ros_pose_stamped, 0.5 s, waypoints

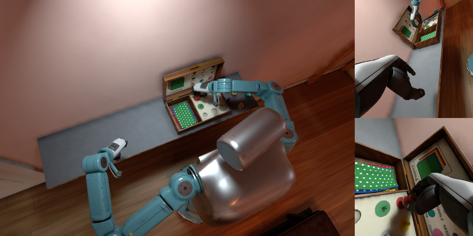R 511 -79 115, 10 -10 -99, 75 66 0, 22, tips 15 27 124, 21 64 125, 4 65 125. L 337 420 183, 0 1 -100, -70 72 0, 30, tips 15 -16 124, 15 -78 125, 6 -43 74. Base. Camera 69 347 1136, 32 -23 -92, -40 -91 9
right_pose: {position: {x: 0.5107, y: -0.0787, z: 0.1146}, orientation: {x: 0.411, y: 0.909, z: -0.028, w: 0.065}}
right_gripper: {position: 0.0222}
right_thumb: {thumb_x: 0.0151, thumb_y: 0.0274, thumb_z: 0.1241}
right_index: {index_x: 0.0209, index_y: 0.0645, index_z: 0.1254}
right_middle: {middle_x: 0.0037, middle_y: 0.0646, middle_z: 0.1252}
left_pose: {position: {x: 0.3372, y: 0.4198, z: 0.1828}, orientation: {x: -0.377, y: 0.926, z: 0.002, w: 0.003}}
left_gripper: {position: 0.0302}
left_thumb: {thumb_x: 0.0149, thumb_y: -0.0156, thumb_z: 0.1242}
left_index: {index_x: 0.0152, index_y: -0.0782, index_z: 0.1253}
left_middle: {middle_x: 0.0060, middle_y: -0.0434, middle_z: 0.0745}
base: {forward: 0.0000, left: 0.0000, turn_left: 0.000}

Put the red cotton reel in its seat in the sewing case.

right_pose: {position: {x: 0.5115, y: -0.0769, z: 0.1006}, orientation: {x: 0.410, y: 0.909, z: -0.029, w: 0.064}}
right_gripper: {position: 0.0079}
right_thumb: {thumb_x: 0.0160, thumb_y: 0.0396, thumb_z: 0.1209}
right_index: {index_x: 0.0207, index_y: 0.0572, index_z: 0.1233}
right_middle: {middle_x: 0.0043, middle_y: 0.0608, middle_z: 0.1238}
left_pose: {position: {x: 0.3366, y: 0.4202, z: 0.1831}, orientation: {x: -0.376, y: 0.927, z: 0.001, w: 0.002}}
left_gripper: {position: 0.0299}
left_thumb: {thumb_x: 0.0150, thumb_y: -0.0157, thumb_z: 0.1242}
left_index: {index_x: 0.0153, index_y: -0.0782, index_z: 0.1253}
left_middle: {middle_x: 0.0057, middle_y: -0.0436, middle_z: 0.0743}
base: {forward: 0.0000, left: 0.0003, turn_left: 0.000}
